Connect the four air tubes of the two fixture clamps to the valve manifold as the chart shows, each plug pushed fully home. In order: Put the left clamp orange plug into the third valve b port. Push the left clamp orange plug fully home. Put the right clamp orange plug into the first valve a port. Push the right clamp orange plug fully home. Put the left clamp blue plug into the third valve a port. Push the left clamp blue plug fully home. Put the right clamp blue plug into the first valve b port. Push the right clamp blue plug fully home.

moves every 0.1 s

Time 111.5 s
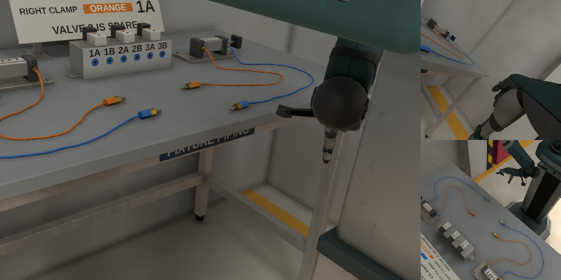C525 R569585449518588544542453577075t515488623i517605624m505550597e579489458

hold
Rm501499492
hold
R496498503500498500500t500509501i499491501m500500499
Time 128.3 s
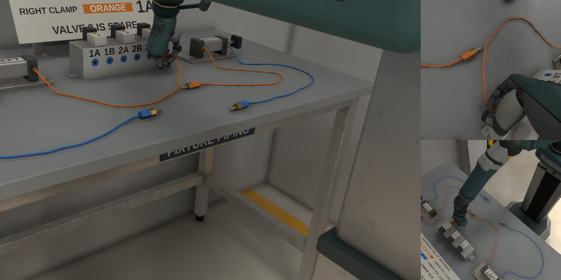C525 R483582534527570566448568448000t519538606i520548607m507545563e507461460

hold
hold
hold
R500500498i503489492
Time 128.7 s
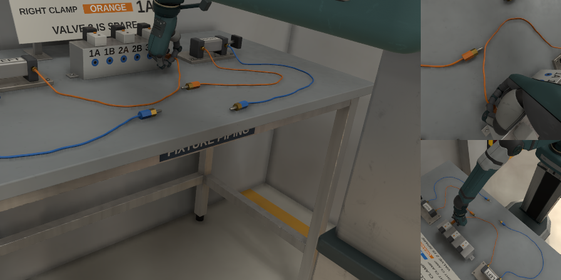C525 R483582534527570566448568448000t519539606i520548607m507545563e507461460

Rt500506497i501496496m500500502
Rt499495499i499510500m500499507
Rt499490499i498519500m500497508
Rt498487501i497519501m500499508
Rt499489502i498513501
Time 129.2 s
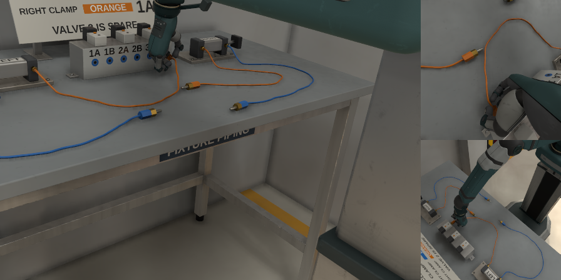C525 R484582533527570566448568448008t518530606i518564607m507543570e507461460

Rt499495501i499504501m499501504
Rt500499500
R499498499i500499500
R497492494500499500500
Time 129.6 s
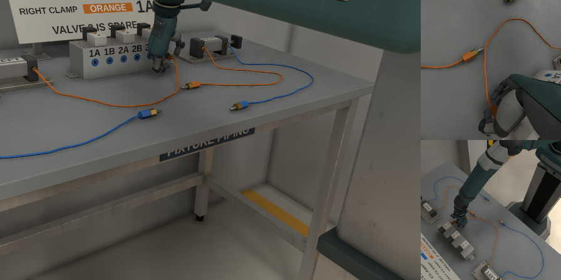C525 R483581533527570566448568448015t517526607i517568608m506544574e507460460

R497484488
R501474482501501501500
R505471480502504502500
R506479484504508504500
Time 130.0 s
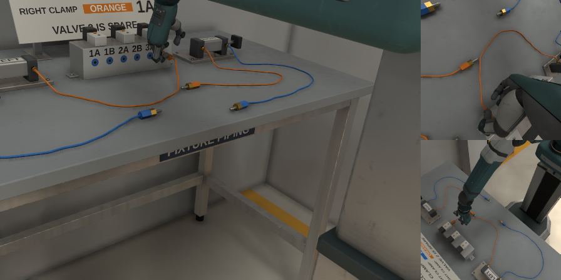C525 R484572527526570567447568450015t517526607i517568608m506544574e507447458

R504490489505513506500
R503496493506515508500
R503498494507515509500
R503498495507515509500
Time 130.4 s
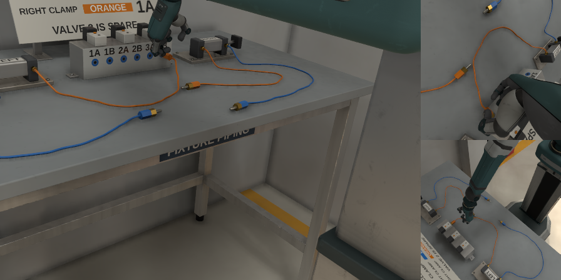C525 R486569523532567567431565468015t517526607i517568608m506544574e508440456

R502499495506515510500
R502499495506514510500
R502499494506514510500
R503499494506514511500
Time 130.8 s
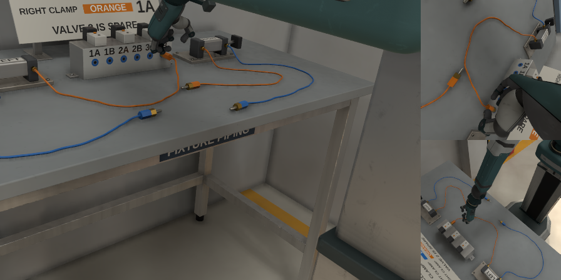C525 R487568521536567565417555489015t517526607i517568608m506544574e509438455

R503499495506513512500
R502499495506513512500
R502498495506513512500
R503498495506512512500
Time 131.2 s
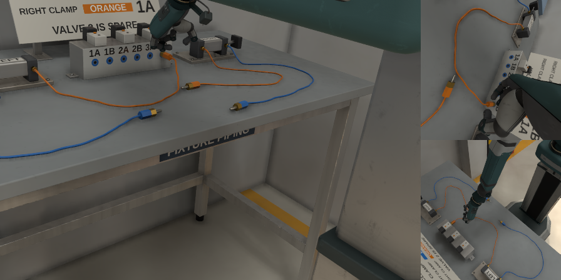C525 R488568519536569563408539510015t517526607i517568608m506544574e509437455

R503499495506512513500
R503500495505512513500
R503500495505512513500
R503500495505511514500
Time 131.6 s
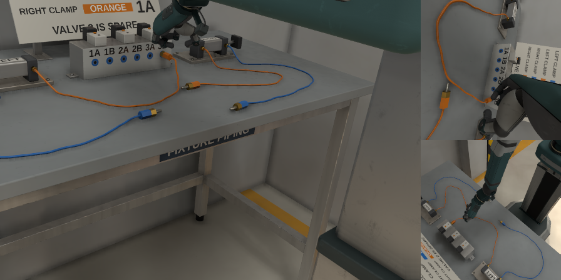C525 R489568517534572561406519529015t517526607i517568608m506544574e510437455

R504500494505511514500
R504501494505511514500
R504501495505510515500
R504501495505510515500
